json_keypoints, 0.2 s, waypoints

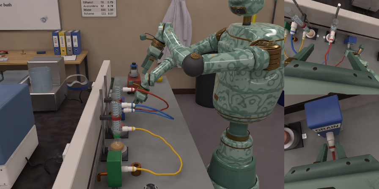R 598 -165 66, 51 -1 -86, 1 -100 2, 28. L 535 23 366, 49 0 -87, -2 -100 -1, 110. Base. Camera 603 1271 711, -4 -93 -36, -100 5 0
{"right": {"points": [537.2, -164.0, 169.6, 597.8, -141.5, 65.8, 598.1, -189.1, 66.5]}, "left": {"points": [476.3, 23.1, 470.7, 534.4, -42.0, 365.8, 536.5, 88.0, 366.8]}, "base": [0.0, 0.0, 0.000]}

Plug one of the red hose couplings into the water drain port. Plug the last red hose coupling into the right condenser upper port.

{"right": {"points": [526.3, -164.6, 183.9, 586.3, -102.3, 79.3, 587.6, -229.3, 81.6]}, "left": {"points": [475.9, 22.8, 471.1, 534.8, -41.7, 366.1, 535.0, 88.3, 367.0]}, "base": [0.1, 0.0, 0.000]}
